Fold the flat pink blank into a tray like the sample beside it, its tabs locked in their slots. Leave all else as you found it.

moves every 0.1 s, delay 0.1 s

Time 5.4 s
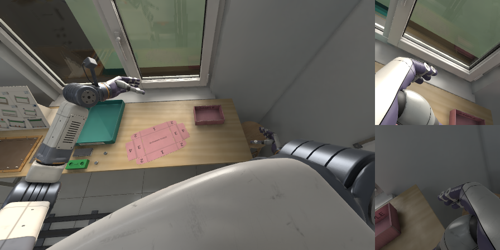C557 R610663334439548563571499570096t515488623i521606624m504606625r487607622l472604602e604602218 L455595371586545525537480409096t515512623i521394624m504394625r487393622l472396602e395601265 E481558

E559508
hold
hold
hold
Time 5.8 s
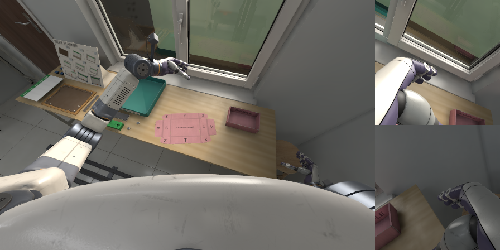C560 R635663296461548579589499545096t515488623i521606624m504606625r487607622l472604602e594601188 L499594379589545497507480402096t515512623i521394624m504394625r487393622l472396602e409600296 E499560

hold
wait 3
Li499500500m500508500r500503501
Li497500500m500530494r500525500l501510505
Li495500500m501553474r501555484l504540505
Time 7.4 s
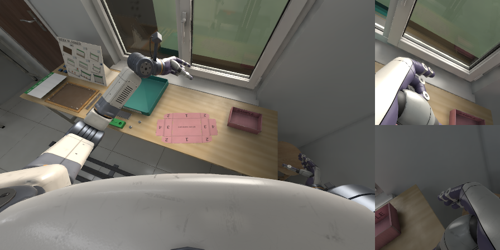C560 R636663293463548579590499543096t515488623i521606624m504605625r487606622l472604602e593601186 L502594379589545495505480402072t515512623i515395624m506457575r491460567l479462561e411600298 E500560

Ri495500500m502445462r502437467l506446496
Rm502460457r503450448l507439468
Ri498500500m502483470r502478457l505462455
Rl501489465
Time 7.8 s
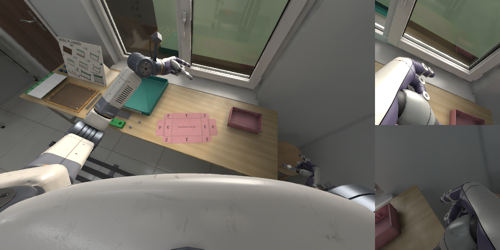C560 R636663293463548579590499543072t515488623i516604624m506545585r490540580l478541586e593601186 L502594379589545495505480402072t515512623i515395624m506457575r490460566l479461560e411600298 E500560

Rm500499494l500501487
Rm500500495r500500498l501500496
Rr500500498l501500498
Rr500500498
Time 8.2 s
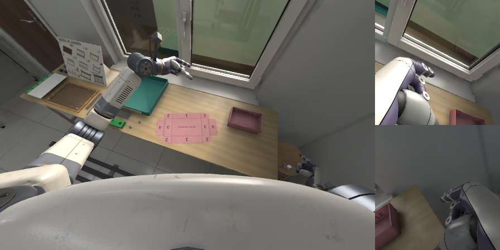C560 R636663293463548579590499543072t515488623i515605624m506544575r490540569l479538563e593601186 L502594379589545495505480402072t515512623i515395624m506457575r490460566l479461560e411600298 E500560

Rr500500498
Rl500501499
hold
R493496504501496498500r500501499l500501499 L499501497501500502500t500489501i500516500
R480489512502490494500 L498501492503500506500i500517498
R468483518504484490500 L497502487505500509500t500487500i500515494
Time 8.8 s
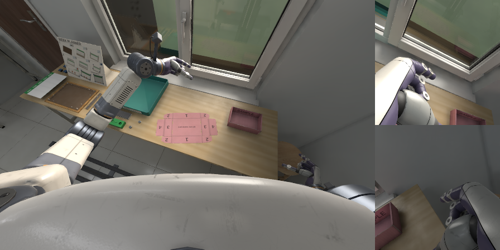C560 R635662294462548579589497545072t515488623i515606624m506544574r490540567l479539560e593601186 L502594378588547496505481402060t515506624i515405625m506457575r490460566l479461560e410600298 E500560

R463481521504482488500 L497502486506500510500t500490496i501514483
R463480521505482488500 L496504486506500510500t500489490i501510486
R463480522505482488500 L497504485506500510500t500488484i500503493
R463481521505482489500 L497504485505500510500t500493489i500500498
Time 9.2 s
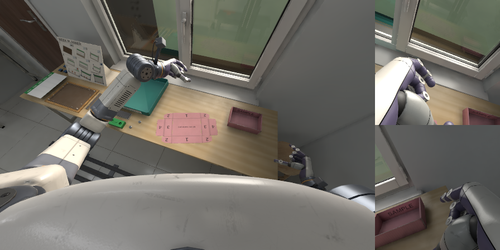C560 R621655302452551572575482563072t515488623i515606624m506544574r490540566l479539560e594600186 L501596373582558500507489401036t515491618i516423608m506457575r490460566l479461560e408600297 E500560

R462480522504481488500 L497503485506500511500t500496492
R462479522504481488500e516497509 L497503485506500511500t499499500i500502499m500500499l500499499
R463480521504482488500 L498503485506500511500t500495500i501505499m500500497r500499498l500500498
R463480521505482489500 L497503486505500510500t501499499i500500499m499500500r499500500l500500499
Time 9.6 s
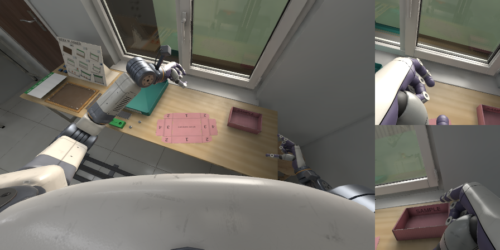C560 R608648309445555563557469576072t515488623i515606624m506544574r490540566l479539560e599599189 L499597368574567504508497400031t515485608i516423608m506457574r490460566l479461560e405599296 E500560

R463480522505481489500 L497503486505500510500i500499500m500500501r500500501
R463480522504481489500 L497504486506500510500l500500501
R462480522504482488500 L498503485506500510500
R462480521504482488500 L498504485506500511500
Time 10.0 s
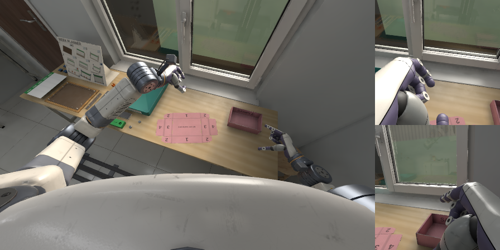C560 R592640317439561551528457586072t515488623i515606624m506544574r490540566l479539560e608597195 L498599363563577511508507401029t516484607i516423608m506457574r490460566l479461560e404599295 E500560

R462479522505482488500 L497503485506500511500
R462480522504481488500 L497504485506500511500
R462480522504482489500e531485543 L497504486505500510500
R462479522504482489500 L498504485505500510500
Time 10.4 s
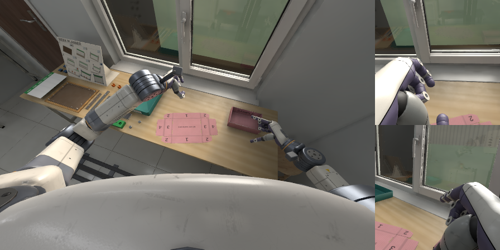C560 R577633325439568540500450586072t515488623i515606624m506544574r490540566l479539560e620592207 L496601357552584517507516401029t516484607i516423608m506457574r490460566l479461560e403599294 E500560

R462479522505482489500 L498503486505500510500
R462479521505481488500 L498504485506500510500
R462480521504482488500 L498504486506500510500e499498502
R463481520504483489500e515479556 L497504486505500510500
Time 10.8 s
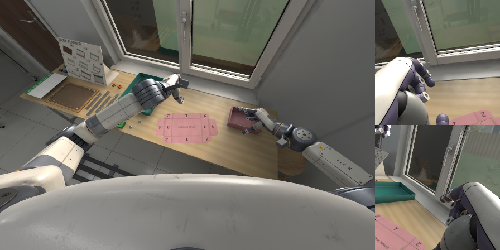C560 R563626333441575529472447580072t515488623i515606624m506544574r490540566l479539560e631584226 L495602352541588523505524403029t516484607i516423608m506456574r490460566l479461560e403599294 E500560

R465481520504483490500e505492550 L497503486505500510500
R464481519504483490500e496505545 L497504485505500510500
R464480520504483489500e490512546 L498504485506500510500
R461479521505482488500 L498504486506500510500
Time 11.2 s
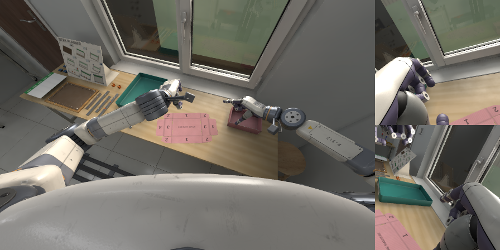C560 R550619340447582521448449568072t515488623i515606624m506544574r490540566l479539560e635579246 L493604347529591530501531405029t516484607i516423608m506456574r490460566l479461560e403599295 E500560

R461479522505482488500 L498505486505500510500
R460479523505482488500 L498505485505500510500
R460479522504482488500 L498505485505500510500
R460479521504482488500 L498504485506500510500
